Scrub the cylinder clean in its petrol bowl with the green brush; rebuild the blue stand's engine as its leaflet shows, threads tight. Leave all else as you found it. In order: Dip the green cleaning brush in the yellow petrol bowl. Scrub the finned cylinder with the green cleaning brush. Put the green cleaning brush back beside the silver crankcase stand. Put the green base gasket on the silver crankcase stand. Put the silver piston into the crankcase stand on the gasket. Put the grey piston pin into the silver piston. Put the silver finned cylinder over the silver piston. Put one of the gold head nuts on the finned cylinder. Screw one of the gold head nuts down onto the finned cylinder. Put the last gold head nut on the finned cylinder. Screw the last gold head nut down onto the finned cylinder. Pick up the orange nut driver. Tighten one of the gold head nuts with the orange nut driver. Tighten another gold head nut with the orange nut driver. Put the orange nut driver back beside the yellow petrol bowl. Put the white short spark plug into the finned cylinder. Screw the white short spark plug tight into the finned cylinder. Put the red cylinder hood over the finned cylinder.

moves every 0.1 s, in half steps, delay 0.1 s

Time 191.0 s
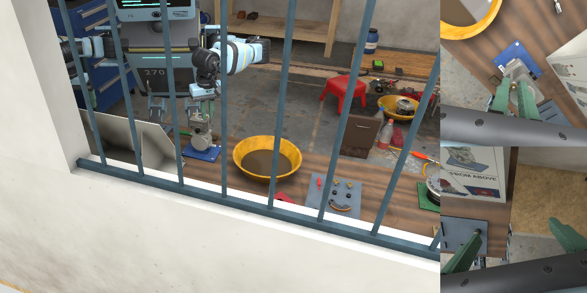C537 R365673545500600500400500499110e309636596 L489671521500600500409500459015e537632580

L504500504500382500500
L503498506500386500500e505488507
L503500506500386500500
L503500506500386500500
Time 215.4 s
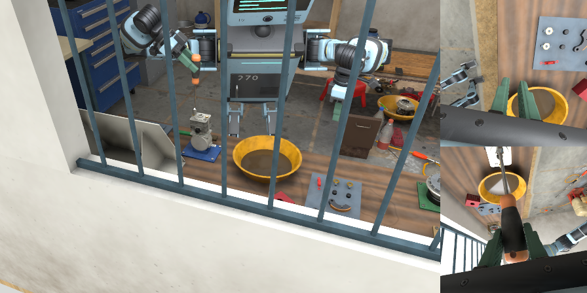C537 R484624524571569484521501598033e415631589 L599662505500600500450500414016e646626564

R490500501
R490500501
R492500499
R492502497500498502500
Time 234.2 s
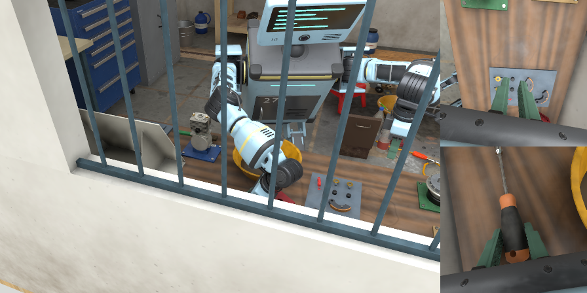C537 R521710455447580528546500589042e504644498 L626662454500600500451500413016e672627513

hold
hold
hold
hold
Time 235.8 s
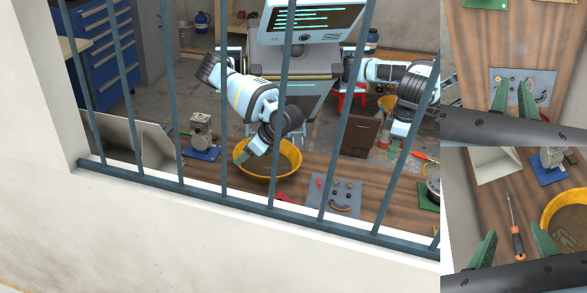C537 R517667462448581527546500589055e497618506 L626662453500600500451500413016e672626513

R500474500
hold
hold
hold
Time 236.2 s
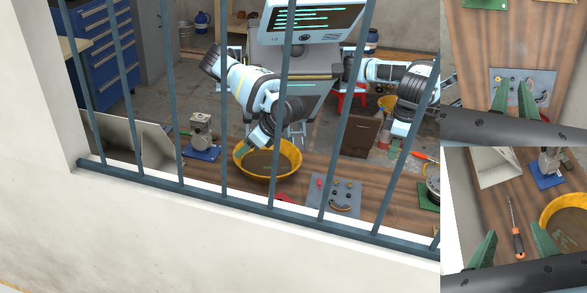C537 R517662462448581527546500589055e500612508 L626662453500600500451500413016e672626513

hold
B498498500
B496495500
B494491500
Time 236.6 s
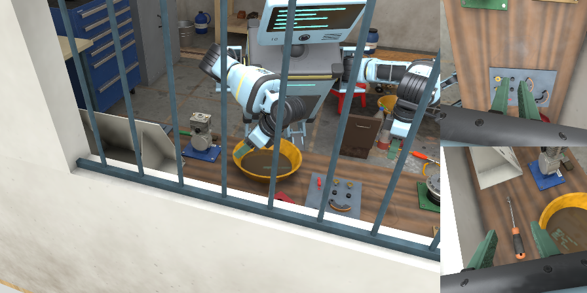C537 R517662462447581527546500589055e499612509 L625662454500600500451500413016e671626514

R498500500500500498500 B492488500
B489485500
B487482500
B485478500
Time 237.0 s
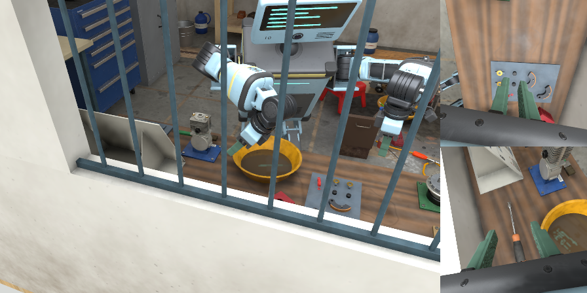C537 R511662466448581527546500589055e494613512 L620662458500600500451500413016e667626517

B483475500
B481473500
B479471500
B477469500
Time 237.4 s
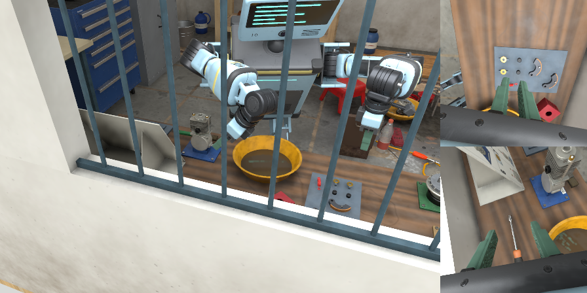C537 R498662475448581527546500589055e480613521 L607662467500600500451500413016e653626526

B476466500
B475465500
B475464500
B474463500
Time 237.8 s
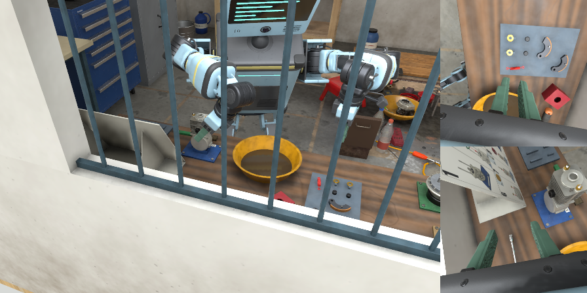C537 R485662484448581527546500589055e469613529 L593662476500600500451500413016e641626534

B473462501
B472461501
B472461500
B473462500
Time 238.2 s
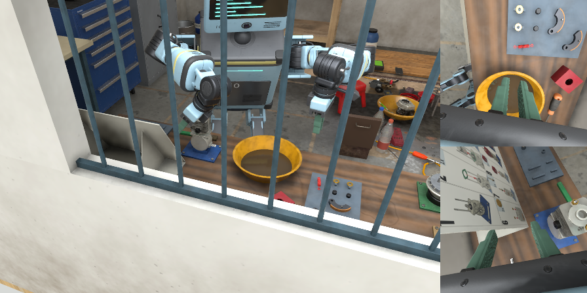C537 R468662496448581527546500589055e452613541 L576662488500600500451500413016e625626546

B474463500
B474463500
B475464500
B476465500
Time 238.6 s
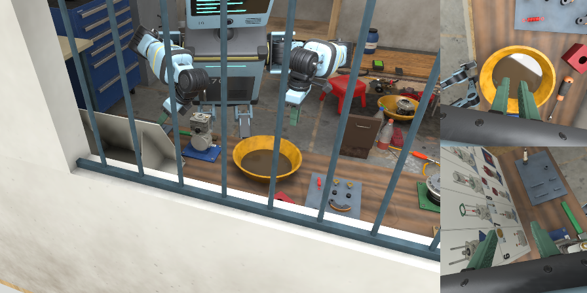C537 R452662507448581527546500589055e436613552 L560662499500600500451500413016e608626558

B477468500
B478470500
B480473500
B483475500
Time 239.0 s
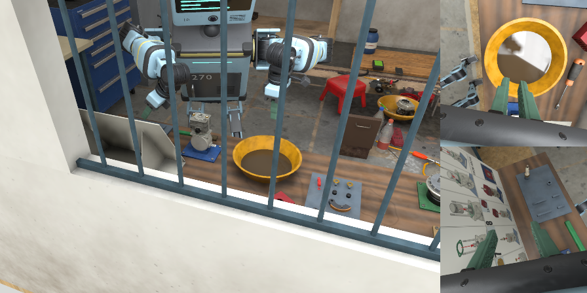C537 R437662517448581527546500589055e421613562 L546662509500600500451500413016e593626568

B485478500
B486480500
B488484500
B490487500
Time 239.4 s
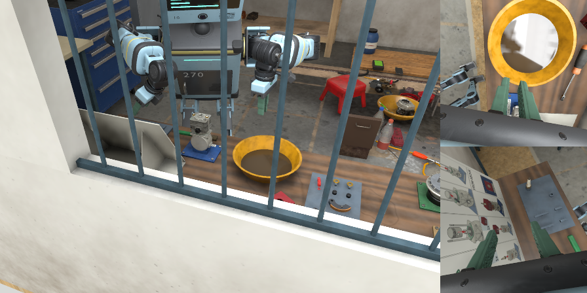C537 R427662524448581527546500589055e409613571 L535662516500600500451500413016e581626576

B493490500
B496493500
hold
hold
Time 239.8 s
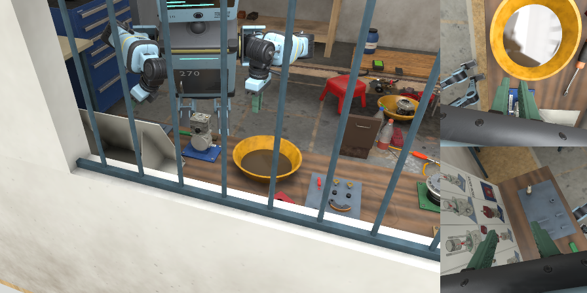C537 R424662526448581527546500589055e406613573 L532662518500600500451500413016e578626578

hold
hold
hold
R489510511497484494477 L517512510
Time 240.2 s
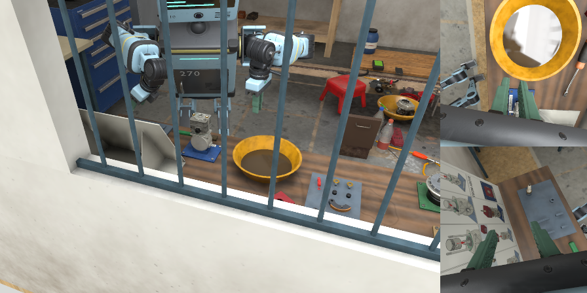C537 R424662526448581527546500589055e406613572 L532662518500600500451500413016e578626578

R478520521495466489500 L539528522
R471524532494452483500 L554536532
R468530538493442477500 L558538533
R464534540495438474500 L552536528
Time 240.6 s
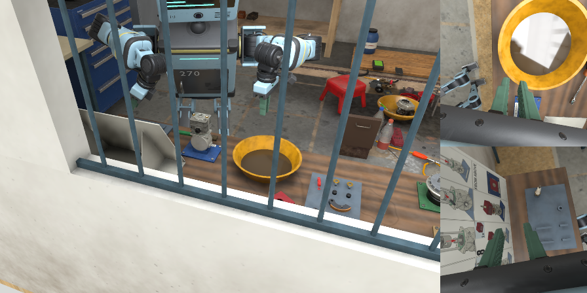C537 R419667531451587510519500598032e394609577 L541668523500600500451500413016e587630582

R465534542499438476500e385526546 L535526522
R467534542503438477500e386550544 L520512512
R467534544505440477500e395562547
R467534546507438477500e401570552
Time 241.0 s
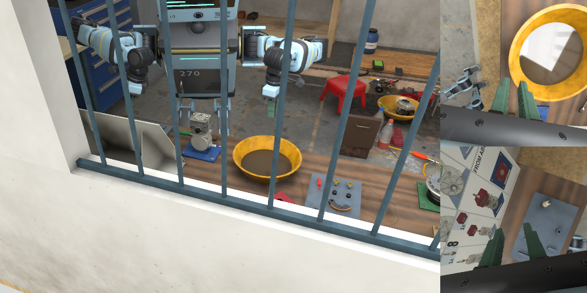C537 R412675540467594490472500596032e368614587 L548673527500600500451500413016e595634587

R465534548512438478500e412570557
R466534550514438480500
R468534550516438482500 L500502500
R468532550518440484500
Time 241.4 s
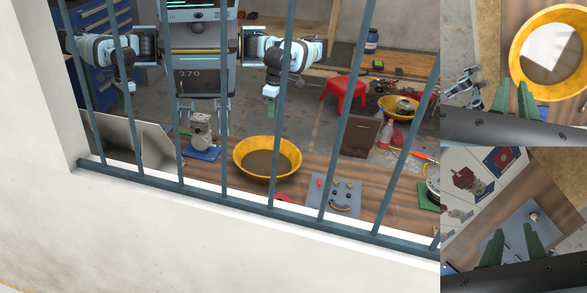C537 R404682551488599488430501572032e348629599 L548673527500600500451500413016e595634587

R468534550519442488500
R473538543517450490500
R482538532513464494500
R490524517508482497500
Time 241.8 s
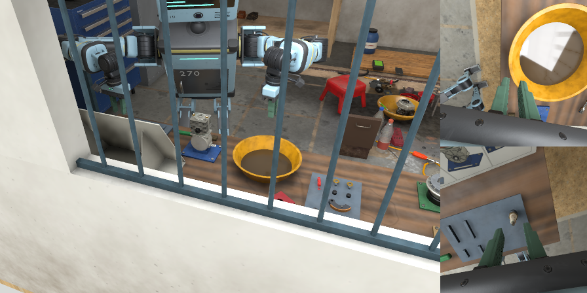C537 R398690561500600498408501539032e339638611 L548673527500600500451500413016e595634587

R496508504502494500500
hold
hold
hold
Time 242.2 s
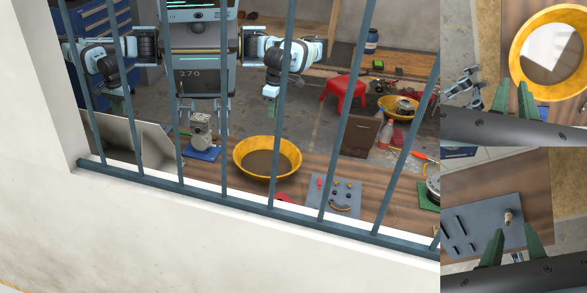C537 R397692562500600500406500534032e338640613 L548673527500600500451500413016e595634587

hold
hold
L502500498
hold
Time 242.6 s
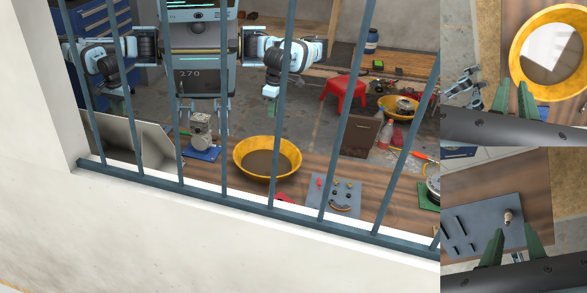C537 R397692562500600500406500534032e338640613 L548673527500600500451500413016e595634587

L500500500
hold
hold
R503524492
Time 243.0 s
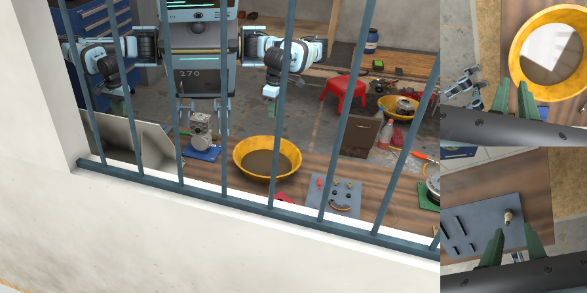C537 R397692562500600500406500534032e338640612 L548673527500600500451500413016e595634587

R504548483500502500500
R504554483e508504483
R503548488
R501538494
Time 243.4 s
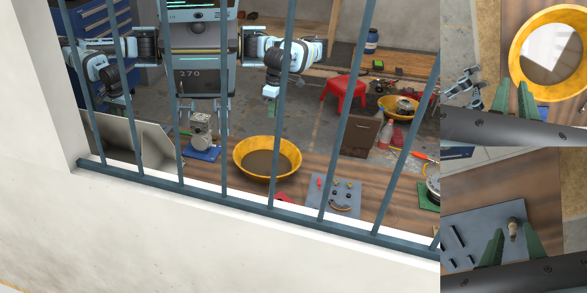C537 R398701559500600500406500535032e339641610 L548673527500600500451500413016e595634587

R500532498
R500518500
R500506500
hold
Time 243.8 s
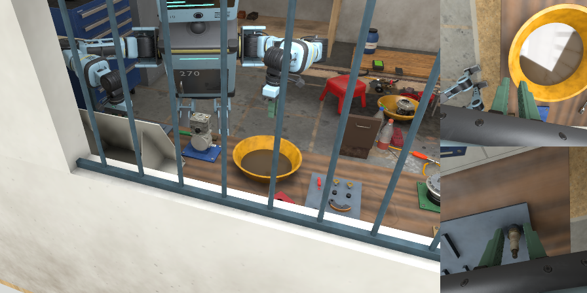C537 R398707559500600500406500535032e339643609 L548673527500600500451500413016e595634587

R500500500502500500468
hold
hold
hold
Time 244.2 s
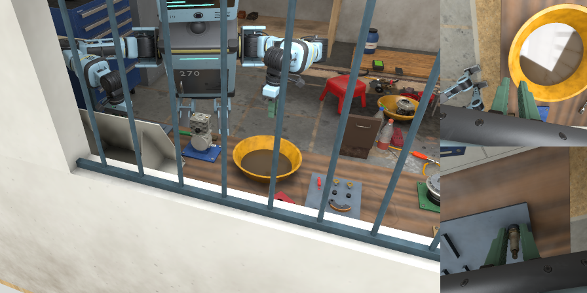C537 R398707559500600501406500535021e339643608 L548673527500600500451500413016e595634587

hold
hold
R500500500500500500511
hold
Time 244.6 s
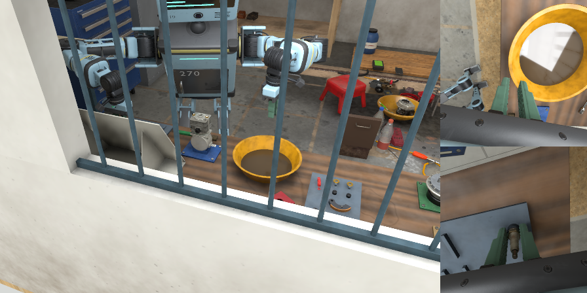C537 R398707559500600501406500535030e339643608 L548673527500600500451500413016e595634587

hold
hold
R500488500
R500470500
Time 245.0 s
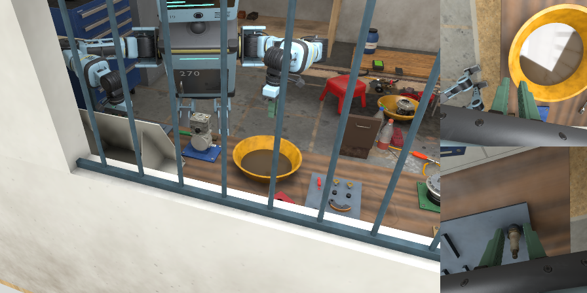C537 R398706559500600501406500535032e339643609 L548673527500600500451500413016e595634587

R500458500
R500454500
R500452498
R500456500
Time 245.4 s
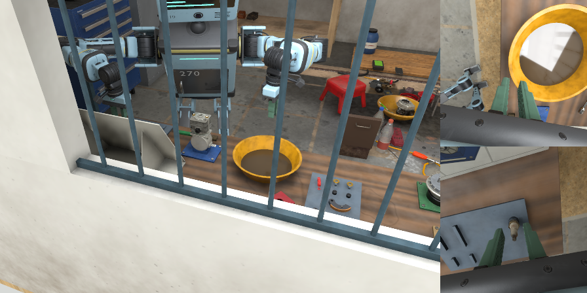C537 R398696559500600500406500535032e339640609 L548673527500600500451500413016e595634587

R502468500
R500486500
hold
hold
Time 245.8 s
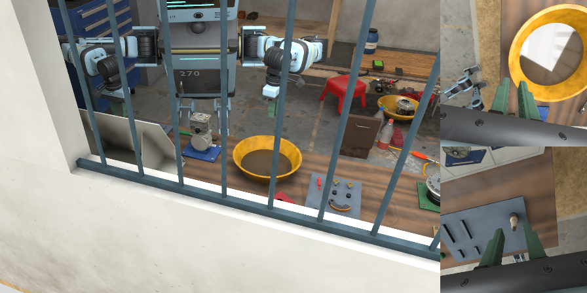C537 R398692559500600501406500535032e340639609 L548673527500600500451500413016e595634587

hold
R500526500500504500500
R500550500498506500500e498512500
R500556502e498512500
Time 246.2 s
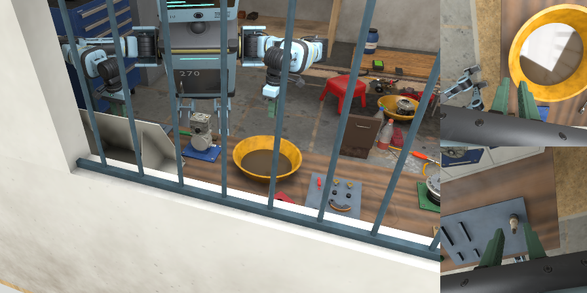C537 R398696559500600500407500536032e339640609 L548673527500600500451500413016e595634587

R500546500500502500500e496512500
R500538500500502500500e502510496
R500532500
R500518500
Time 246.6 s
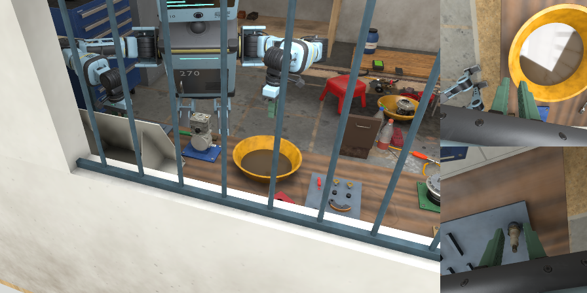C537 R398706559500600500407500538032e339643609 L548673527500600500451500413016e595634587

L500498500
hold
R500500500500500498468
hold
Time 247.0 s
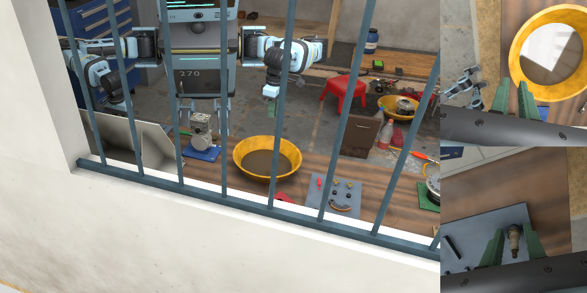C537 R398707559500600500407500538032e339643609 L548673527500600500451500413016e595634587

hold
hold
hold
hold
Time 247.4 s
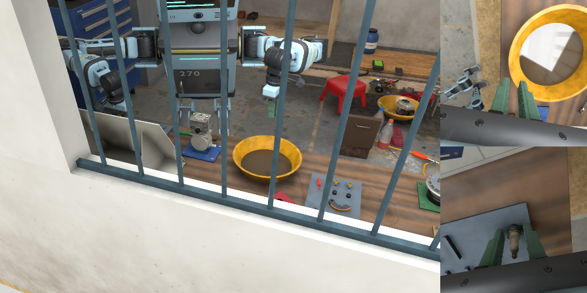C537 R398707559501600500407501538025e339643609 L548673527500600500451500413016e595634587

hold
hold
hold
hold
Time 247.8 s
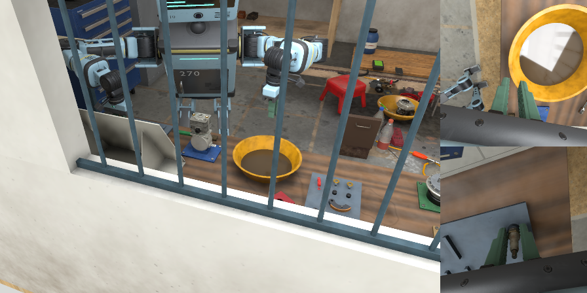C537 R398707559501600500407501538018e339643609 L548673527500600500451500413016e595634587

R500502500500500502514
hold
hold
hold
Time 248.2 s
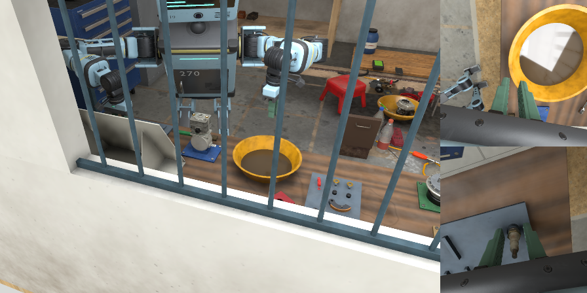C537 R398707559500600500407500538032e339643609 L548673527500600500451500413016e595634587

R500490502
R500470500
R500456500
R500452500
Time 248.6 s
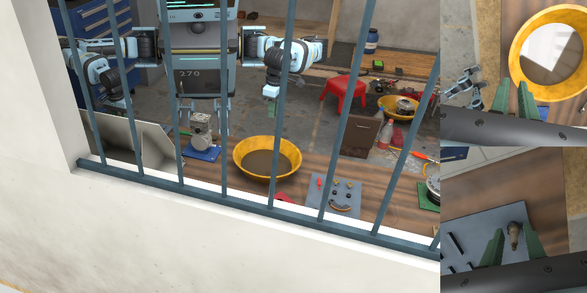C537 R398703559500600500407500538032e339642609 L548673527500600500451500413016e595634587

R500454500
R500458500
R500468500
hold
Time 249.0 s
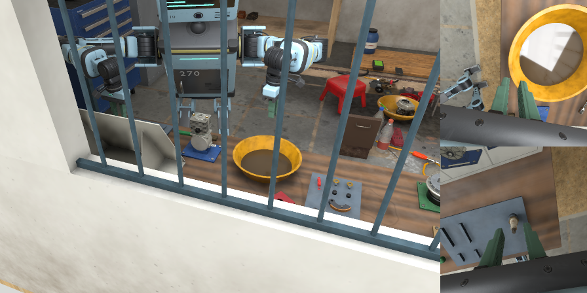C537 R398693559500600500407500538032e339640610 L548673527500600500451500413016e595634587

hold
hold
R500500500
R500504500
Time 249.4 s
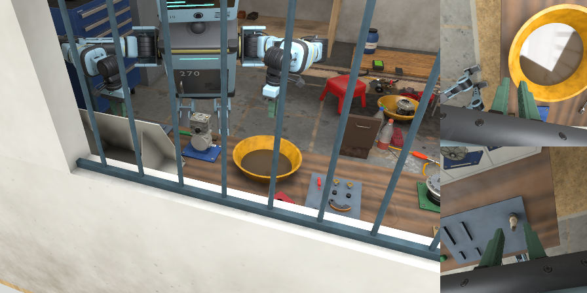C537 R398692559500600500407500538032e339639610 L548673527500600500451500413016e595634587

R500524500500498500500e500500500
R500548500500496500500
R500552498500496500500
R500546500502496500500
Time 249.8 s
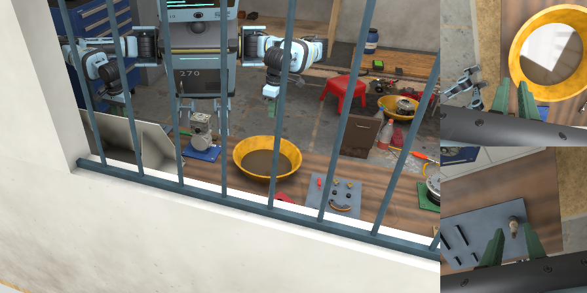C537 R398699559500600500407500536032e339640610 L548673527500600500451500413016e595634587

R502538500
R500532500
R500518500
hold
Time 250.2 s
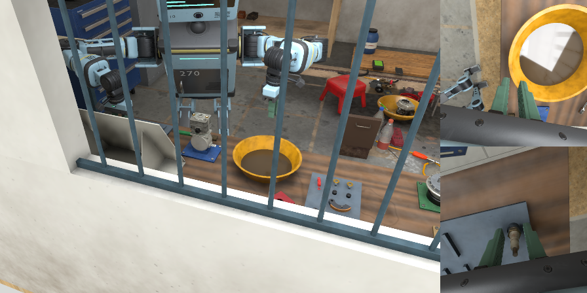C537 R398707559500600501406500535032e339643608 L548673527500600500451500413016e595634587

hold
R500500500500500500468
hold
hold
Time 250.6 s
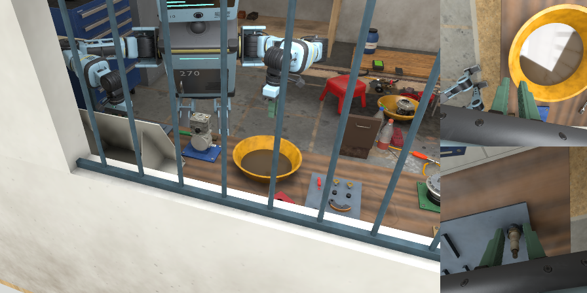C537 R398707559500600501406500535023e339643608 L548673527500600500451500413016e595634587

hold
hold
hold
R504484500
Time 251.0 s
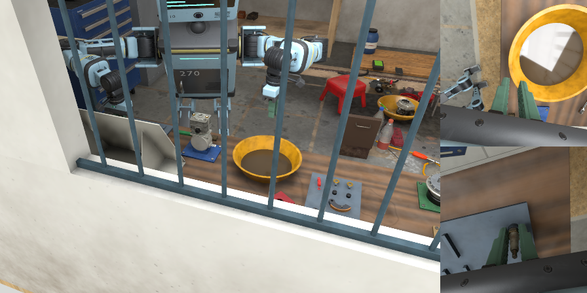C537 R398707559500600501406500535018e339643608 L548673527500600500451500413016e595634587

R512466497500496500500
R534458484498488500500
R559458473500482498500e536464447
R579456467500476500500
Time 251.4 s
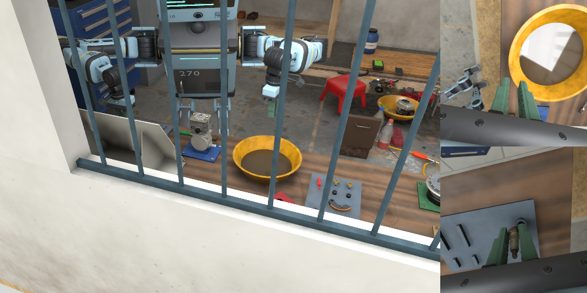C537 R404700557500600500404500529018e341641606 L548673527500600500451500413016e595634587

R590452461500474500500
R598450458500472498500
R596450460500470498500
R594450461500472498500e580462440
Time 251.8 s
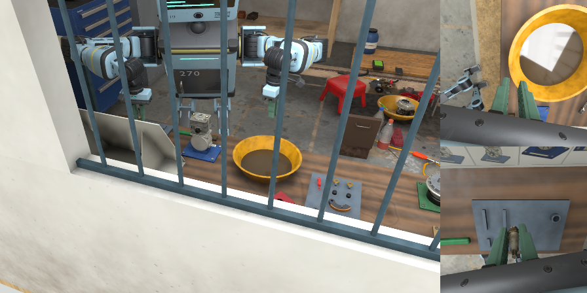C537 R424689548500600500400500509018e355633590 L548673527500600500451500413016e595634587

R596450460500472500500
R596450460500472500500
R596452460500472498500
R594454459500472498500
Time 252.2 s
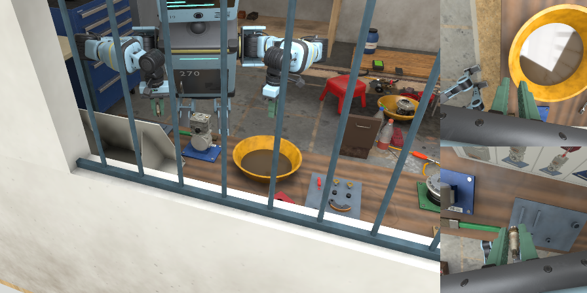C537 R445678540500600501401500488018e374626577 L548673527500600500451500413016e595634587

R596452458500470498500
R598454460498470500500e606480473
R598458460498472500500e611482481
R596464460500474498500e613490487
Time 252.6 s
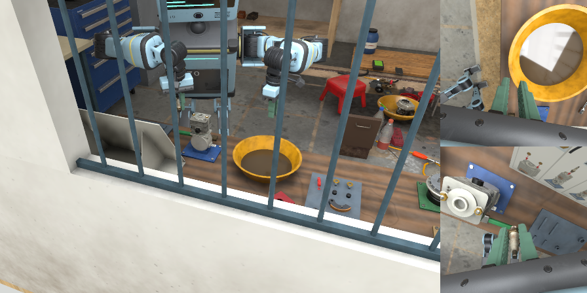C537 R469667530500600500407500464018e402621569 L548673527500600500451500413016e595634587

R590472461500474498500
R569492470498480500500
R544512481498488500500
R519512490
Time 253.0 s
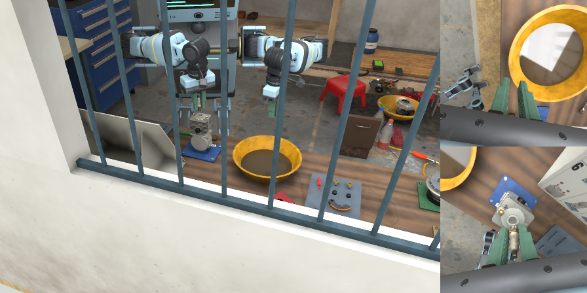C537 R484664525500600500413500451018e420622568 L548673527500600500451500413016e595634587

hold
hold
hold
R494498499498500500500
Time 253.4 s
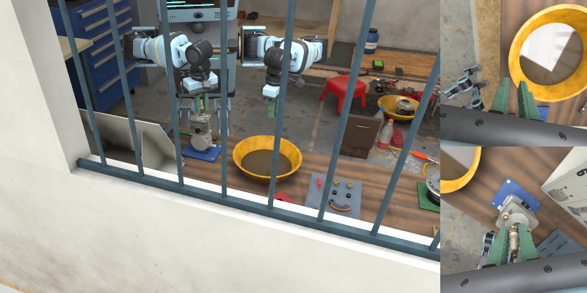C537 R485665524500600500414500450018e423623568 L548673527500600500451500413016e595634587

R490494497494500501500
R492494497
hold
hold
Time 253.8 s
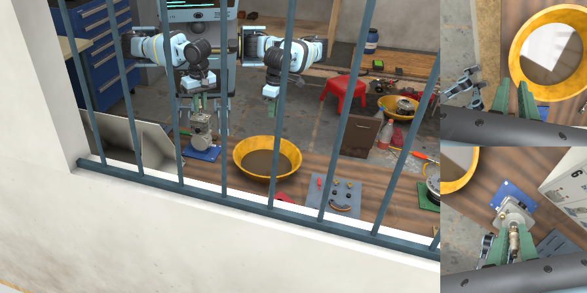C537 R484664524500600497414498450018e421622568 L548673527500600500451500413016e595634587

R500500500500500502500
hold
hold
R500506500
